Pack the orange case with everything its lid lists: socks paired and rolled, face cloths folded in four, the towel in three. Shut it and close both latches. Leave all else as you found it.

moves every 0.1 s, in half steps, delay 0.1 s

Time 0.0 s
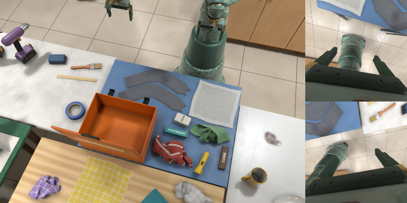C561 R453766527500600500403500526110e469683592 L573783506500600500403500526110e636714540

hold
R512492486496500501500 L509484486497500500500
R528480466489500502500 L524462464494500503500
R539474453484500504500 L534450452491500503500
R544472451484500504500 L536446448491500503500
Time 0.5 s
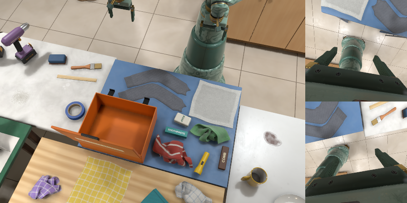C561 R457763522498600494403500526110e469683592 L577778501499600497403500526110e638715540

R543472449484500504500 L534446449491500503500
R540472449484500504500 L534446449490500501500
R541472451484500504500 L534444449490500501500
R541472451484500504500 L533444447491500503500
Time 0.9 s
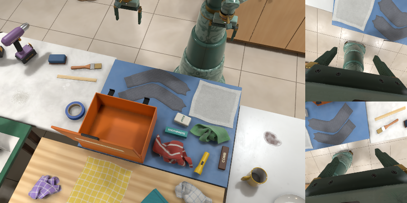C561 R466757511495598482403500526110e470685591 L584766489497599490403500526110e644715538

R541472451483500505500 L534446449493500501500e516496477
R541472451483500505500 L534446449493500501500
R541472451484500504500 L534446449490498501500
R541472451484500504500 L532446449490498501500
